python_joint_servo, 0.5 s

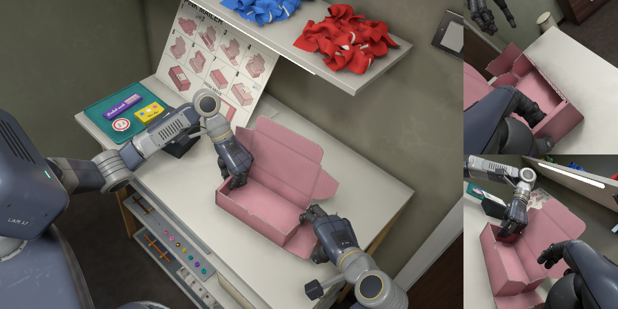R joints 68 61 -65 91 107 -69 -48, 510 -214 134, 19 40 -90, 46 77 44, 74, tips 15 2 125, 23 91 125, 6 91 125, -10 40 66, -21 39 60. L joints 11 52 -28 68 62 -99 -62, 537 57 42, 0 -4 -100, 1 100 -4, 5, tips 16 -30 125, 23 -51 125, 6 -49 125, -10 -43 56, -22 -42 51. Torso joints 462. Base. Camera 47 -382 925, 48 44 -76, 71 -70 4
right.servo_j([1.185, 1.060, -1.138, 1.583, 1.861, -1.207, -0.842])
right.gripper.move(0.074)
right.move_thumb(0.015, 0.002, 0.125)
right.move_index(0.023, 0.091, 0.125)
right.move_middle(0.006, 0.091, 0.125)
right.move_ring(-0.010, 0.040, 0.066)
right.move_little(-0.021, 0.039, 0.060)
left.servo_j([0.200, 0.910, -0.487, 1.186, 1.078, -1.731, -1.085])
left.gripper.move(0.005)
left.move_thumb(0.016, -0.030, 0.125)
left.move_index(0.023, -0.051, 0.125)
left.move_middle(0.006, -0.049, 0.125)
left.move_ring(-0.010, -0.043, 0.056)
left.move_little(-0.022, -0.042, 0.051)
torso.move(0.462)
base.move(0.000, 0.000, 0.000)

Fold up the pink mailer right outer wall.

right.servo_j([0.871, 1.097, -0.967, 0.954, 2.204, -1.659, -1.439])
right.gripper.move(0.075)
right.move_thumb(0.014, 0.002, 0.124)
right.move_ring(-0.010, 0.040, 0.067)
left.servo_j([0.200, 0.910, -0.487, 1.188, 1.079, -1.732, -1.085])
left.gripper.move(0.000)
left.move_thumb(0.014, -0.042, 0.122)
left.move_index(0.022, -0.045, 0.123)
left.move_middle(0.006, -0.045, 0.123)
left.move_ring(-0.011, -0.043, 0.056)
left.move_little(-0.021, -0.041, 0.051)
